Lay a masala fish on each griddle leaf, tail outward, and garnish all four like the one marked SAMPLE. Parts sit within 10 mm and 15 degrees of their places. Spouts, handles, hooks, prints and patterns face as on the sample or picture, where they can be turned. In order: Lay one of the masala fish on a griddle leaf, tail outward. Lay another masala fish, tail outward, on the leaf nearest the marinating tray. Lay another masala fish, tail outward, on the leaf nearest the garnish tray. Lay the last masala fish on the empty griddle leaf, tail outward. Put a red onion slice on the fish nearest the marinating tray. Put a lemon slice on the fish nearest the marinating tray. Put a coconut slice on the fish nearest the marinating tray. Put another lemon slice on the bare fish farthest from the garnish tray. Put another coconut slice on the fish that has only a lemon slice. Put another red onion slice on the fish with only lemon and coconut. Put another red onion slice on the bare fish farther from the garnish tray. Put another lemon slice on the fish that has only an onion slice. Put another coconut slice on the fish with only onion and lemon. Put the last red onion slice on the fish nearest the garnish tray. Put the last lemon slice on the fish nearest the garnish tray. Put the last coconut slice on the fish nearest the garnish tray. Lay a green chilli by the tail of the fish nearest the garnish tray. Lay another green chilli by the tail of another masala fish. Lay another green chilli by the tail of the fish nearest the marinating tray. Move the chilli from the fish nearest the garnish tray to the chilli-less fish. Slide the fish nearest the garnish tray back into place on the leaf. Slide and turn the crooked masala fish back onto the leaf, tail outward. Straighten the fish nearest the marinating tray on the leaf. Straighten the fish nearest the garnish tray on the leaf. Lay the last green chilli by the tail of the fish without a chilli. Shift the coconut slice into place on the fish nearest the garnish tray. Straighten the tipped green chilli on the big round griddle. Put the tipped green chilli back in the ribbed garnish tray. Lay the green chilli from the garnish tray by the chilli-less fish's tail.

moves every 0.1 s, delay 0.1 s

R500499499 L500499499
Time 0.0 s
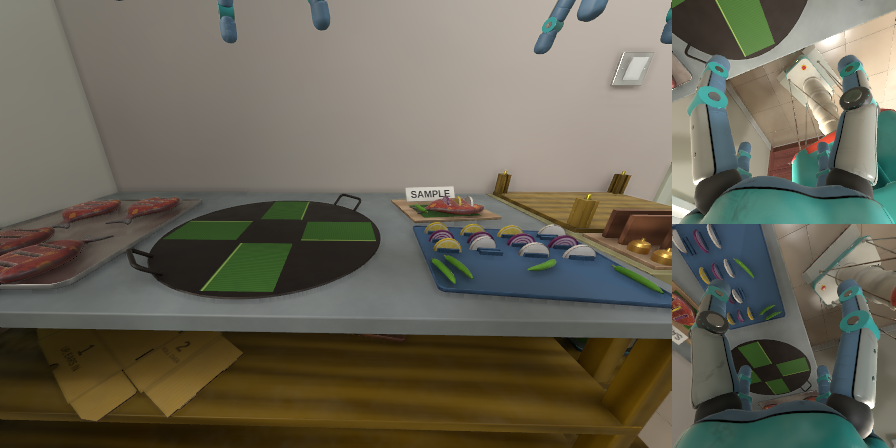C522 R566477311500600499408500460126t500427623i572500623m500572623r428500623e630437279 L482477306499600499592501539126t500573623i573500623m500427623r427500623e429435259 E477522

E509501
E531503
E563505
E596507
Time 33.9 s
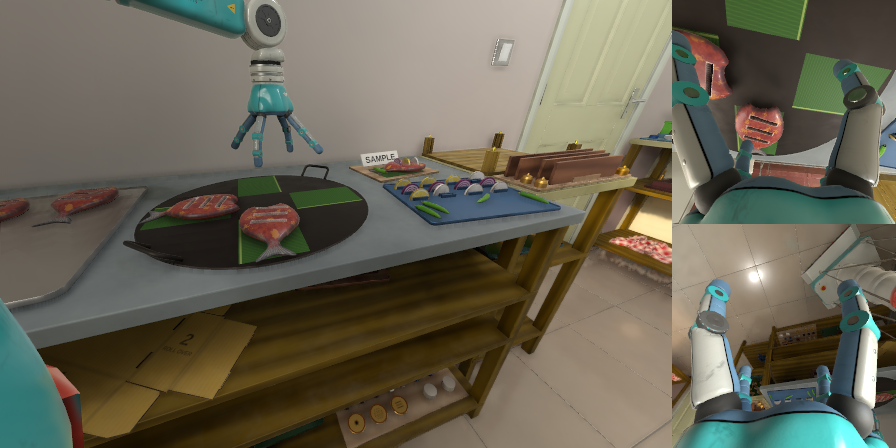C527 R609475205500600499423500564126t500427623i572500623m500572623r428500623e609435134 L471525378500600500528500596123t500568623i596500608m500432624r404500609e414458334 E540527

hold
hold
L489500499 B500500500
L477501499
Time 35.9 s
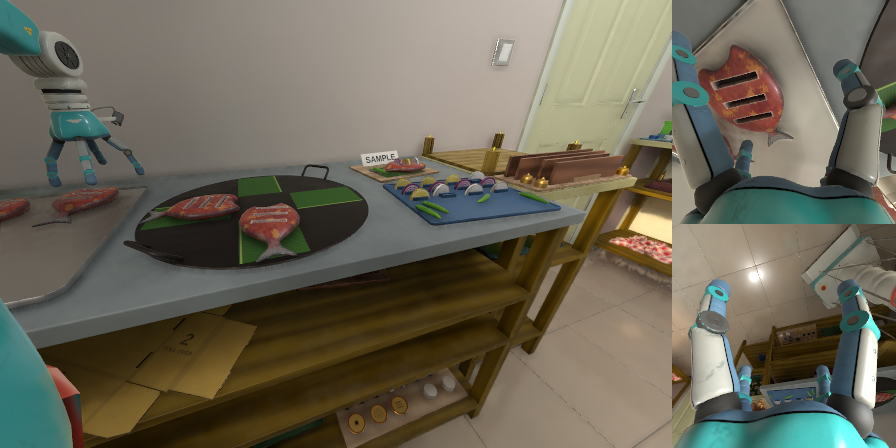C527 R610475205500600499423500564126t500427623i572500623m500572623r428500623e609435134 L373536376501600500585500553123t500568623i596500608m500432624r404500609e386450312 E540527

L473509499501517501500
L486508500500510500500
L494505500500505500500
hold
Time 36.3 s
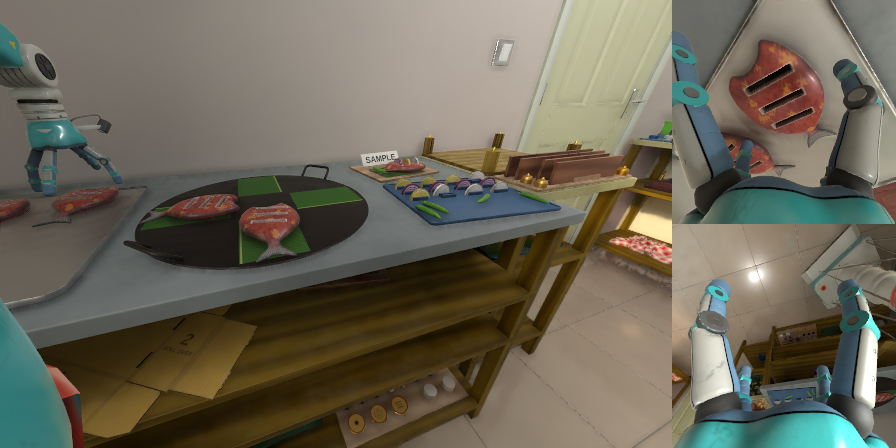C527 R610475205500600499423500564126t500427623i572500623m500572623r428500623e609435134 L363540376500600500594500534123t500568623i596500608m500432624r404500609e387455315 E540527

hold
hold
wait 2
L501499500
hold
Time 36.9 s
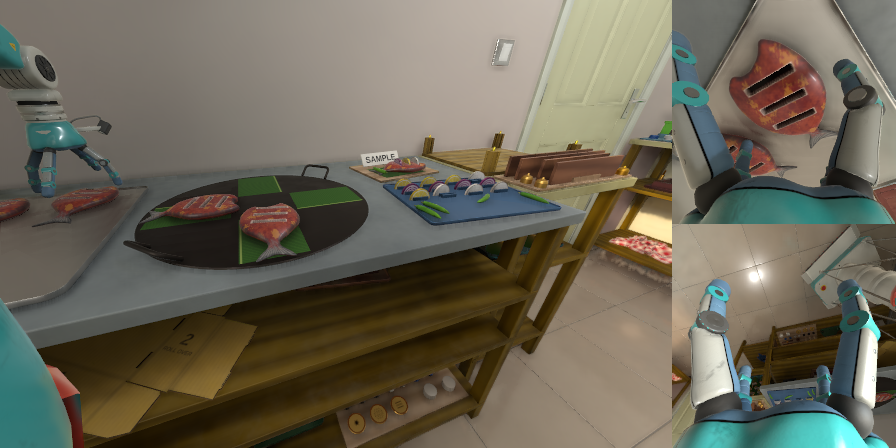C527 R610475205500600499423500564126t500427623i572500623m500572623r428500623e609435134 L363540376500600500594500533123t500568623i596500608m500432624r404500609e387455315 E540527

hold
hold
L499506499500503500500
L499514498500505500500
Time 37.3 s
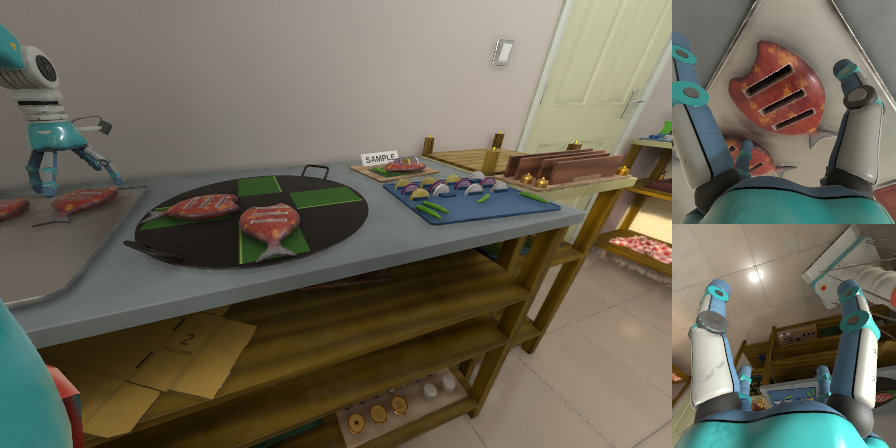C527 R610475205500600499423500564126t500427623i572500623m500572623r428500623e609435134 L363542376500600500595500532123t500568623i596500608m500432624r404500609e387456315 E540527

L500517499499504500500
L500514499
L500508499
hold
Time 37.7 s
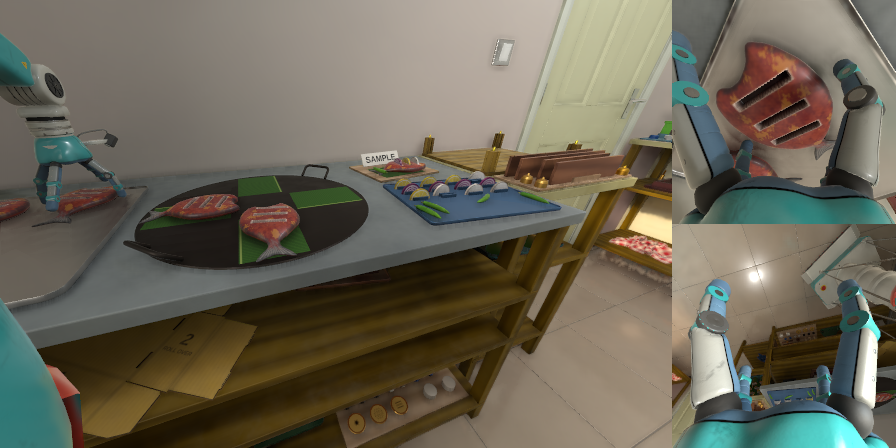C527 R609475205500600499423500564126t500427623i572500623m500572623r428500623e609435134 L363548375500600499596500528123t500568623i596500608m500432624r404500609e388459317 E540527

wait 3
Lt500496500m500503500
L499499500501500500500t500488500m500511500
Lt500488500
L500499500t500491499m500510499
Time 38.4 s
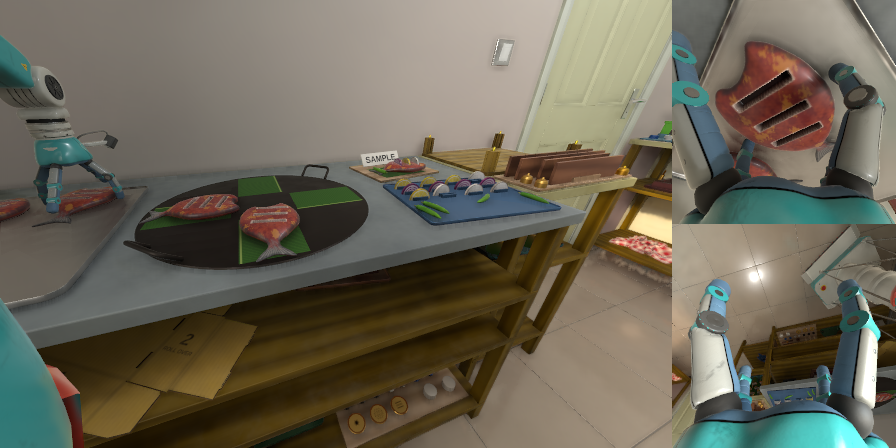C527 R610475205500600499423500564126t500427623i572500623m500572623r428500623e609435134 L363548375500600500596500528106t500559624i596500608m500440624r404500609e388459317 E540527

Lt500498500m500501500
Lt500503501i499500501m500505501r501500501
Lt500498502i497500502m500511502r503500503
Lt500495502i495500504m500514502r506500505
L500498500t500493501i495500504r507500505
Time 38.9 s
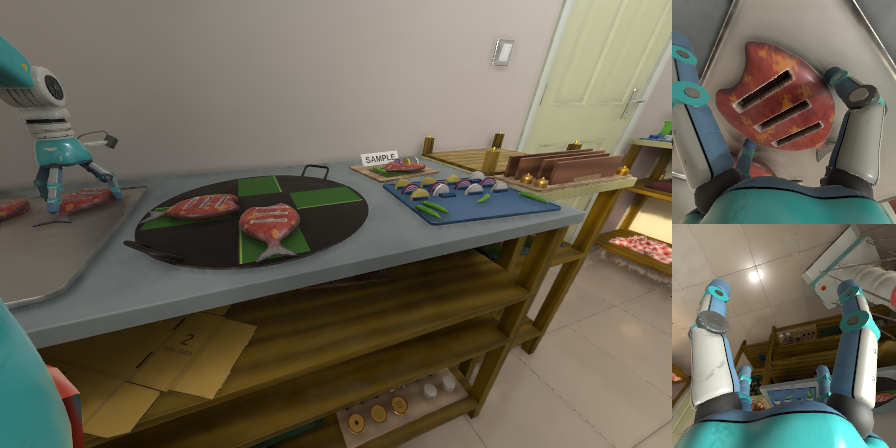C527 R610475205500600499423500564126t500427623i572500623m500572623r428500623e609435134 L363548376500600500596500528104t500560624i595500609m500443624r405500609e388459317 E540527

L500495500t500489500i495500504m500513500r506500505
L500489499i495500504r505500504
L501483499i494500504m500513499r506500504
L508477500500498500500i494500504r505500503
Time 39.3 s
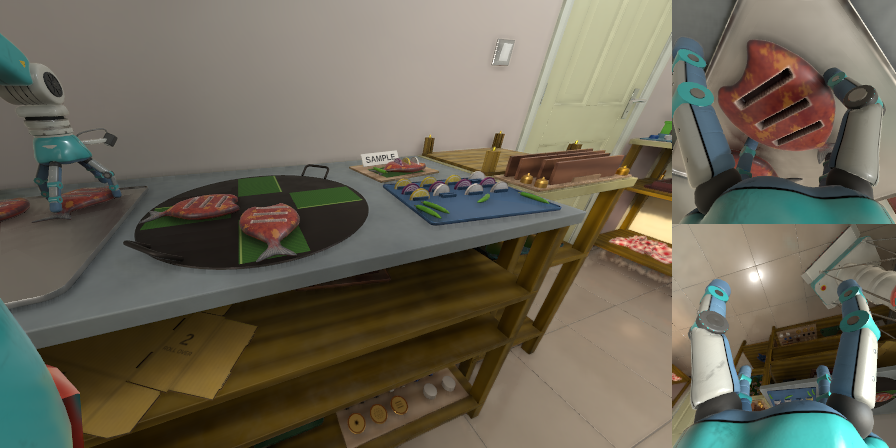C527 R609475205500600499423500564126t500427623i572500623m500572623r428500623e609435134 L363545375500600500596500528100t500558624i589500614m500445624r412500615e387457316 E540527

L518474501500494500500i494500503r503500502
L532481502500489500500i494500503r504500502
L545490503500484500500i495500503r504500502
L554496505499480500500
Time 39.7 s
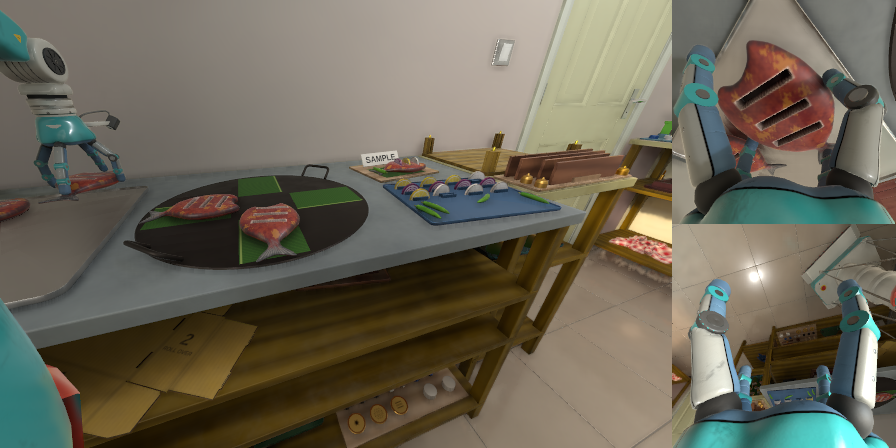C527 R609475205500600499423500564126t500427623i572500623m500572623r428500623e609435134 L371537376500600500593500537098t500557624i582500618m500446624r416500618e386451313 E540527

L558498505500478499500t500488500i497500502m500515499r503500502
L560499505500478499500i496500502r504500502
L559498504500478499500
L559498504500478499500i497500502r501500500
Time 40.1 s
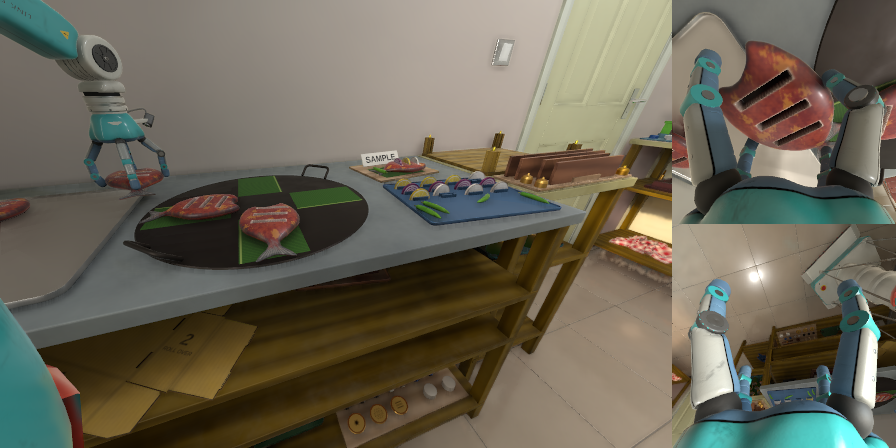C527 R609475205500600499423500564126t500427623i572500623m500572623r428500623e609435134 L396537378500600500577500564097t500556624i579500620m500446623r420500620e388451314 E540527

L559498505500478500500r501500500e514507516
L559499505500479500500r502500501e518509520
L560498505500479499500e521509521
L559499503499478499500
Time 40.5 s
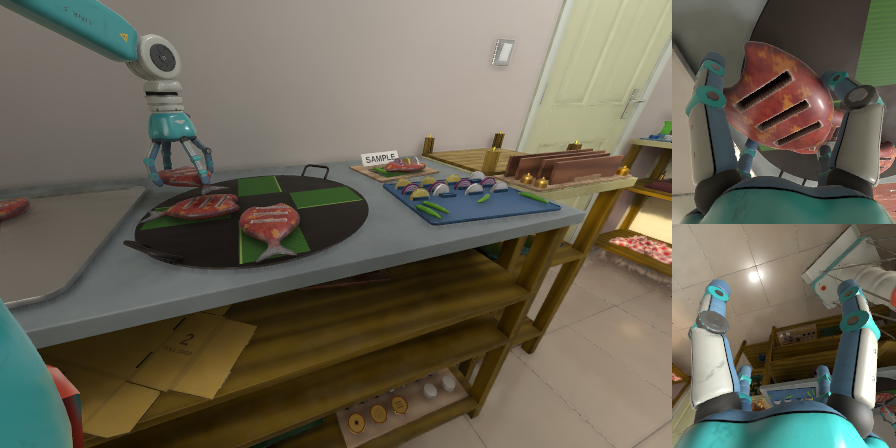C527 R609475205500600499423500564126t500427623i572500623m500572623r428500623e609435134 L423537381500600500553500585096t500556624i576500622m500447623r422500621e393454320 E540527

L559498504500478500500
L559498504500478500500
L560498505500478499500
L559498505500478499500
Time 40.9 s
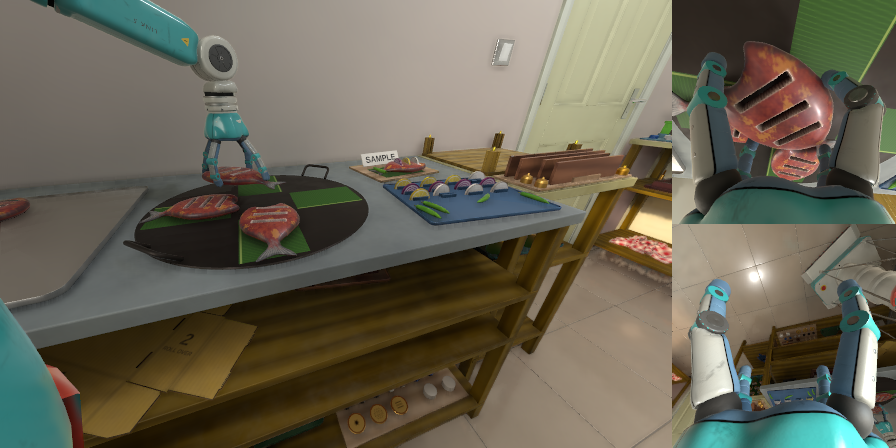C527 R609475205500600499423500564126t500427623i572500623m500572623r428500623e609435134 L449537382500600500522500597096t500556624i576500622m500447623r423500621e405458330 E540527

L558498504500478500500
L556498504500479500500
L553500504500481500500
L542506503500484500500
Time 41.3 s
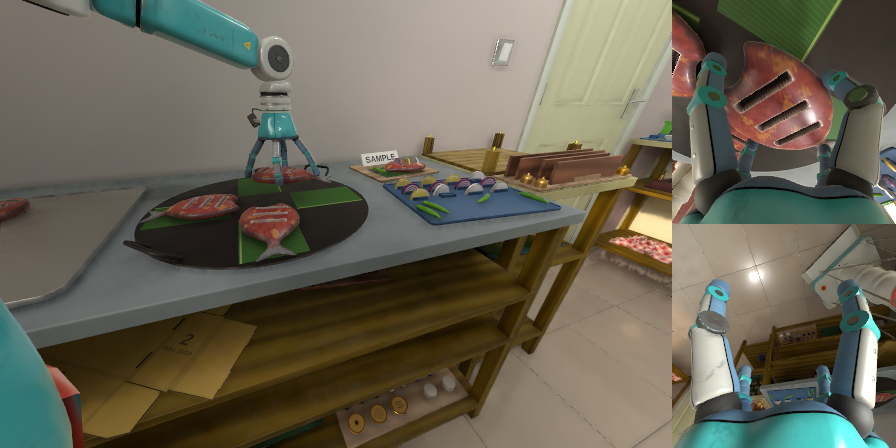C527 R610475205500600499423500564126t500427623i572500623m500572623r428500623e609435134 L475537384500600500490500599096t500556624i576500622m500447623r423500621e423463338 E540527

L529512501500487500500
L514514500501490499500
L504513500501494499500
L499507500500497500500
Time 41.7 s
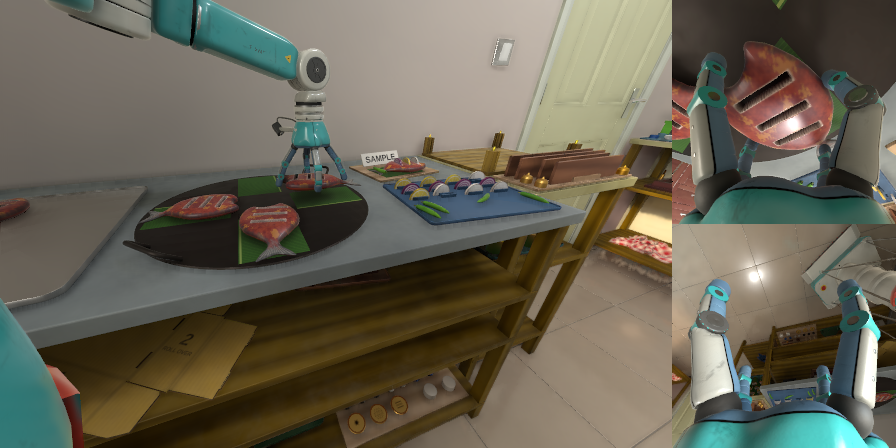C527 R610475205500600499423500564126t500427623i572500623m500572623r428500623e609435134 L489542385500600500469500595096t500556624i576500622m500447623r423500621e435468340 E540527

hold
hold
hold
hold
hold
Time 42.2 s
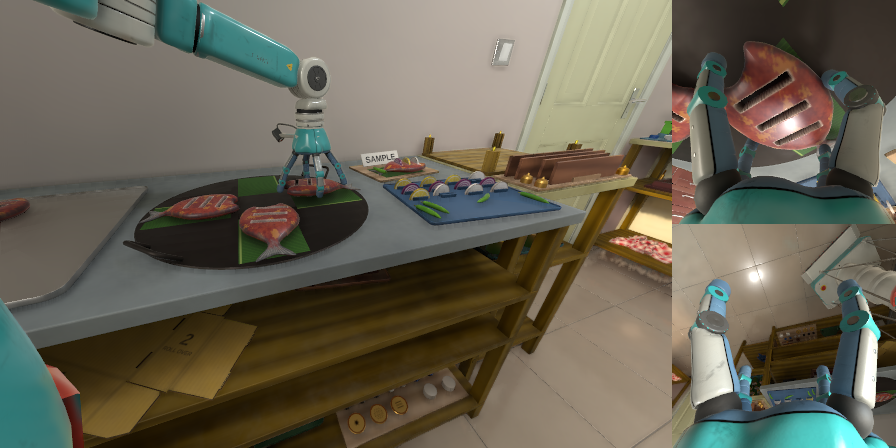C527 R610475205500600499423500564126t500427623i572500623m500572623r428500623e609435134 L489544386500600500467500594096t500556624i576500622m500447623r423500621e436469341 E540527

hold
L499497499
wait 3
L499499499
L499501498500501500500
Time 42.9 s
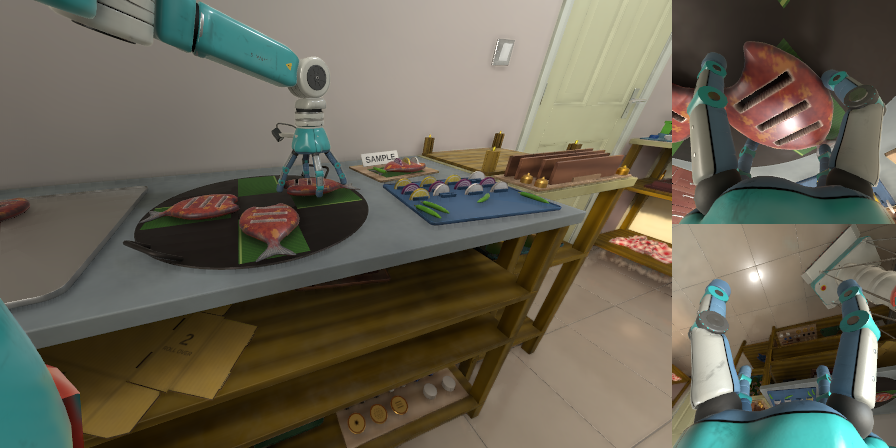C527 R610475205500600499423500564126t500427623i572500623m500572623r428500623e609435134 L489544385500600500467500594096t500556624i576500622m500447623r423500621e435469340 E540527

L498502497e499499500
L499503498e501499500
L500503499
L500504499
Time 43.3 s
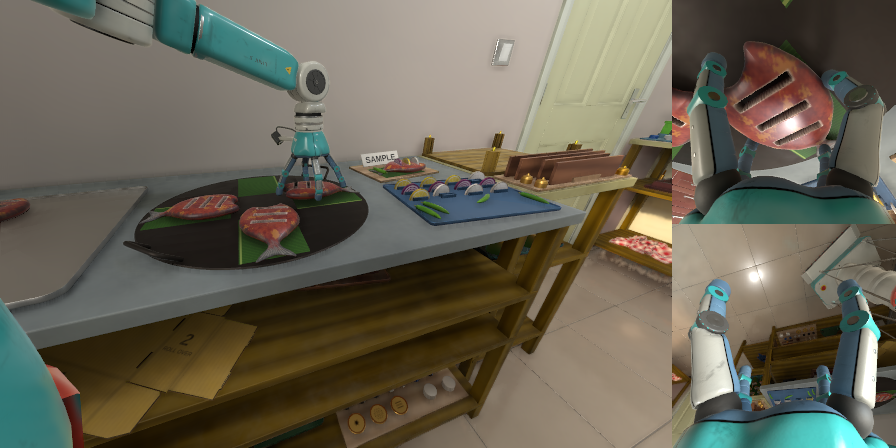C527 R610475205500600499423500564126t500427623i572500623m500572623r428500623e609435134 L488546385500600500468500595096t500556624i576500622m500447623r423500621e435469341 E540527

L499504500
L499503500
hold
L499498499
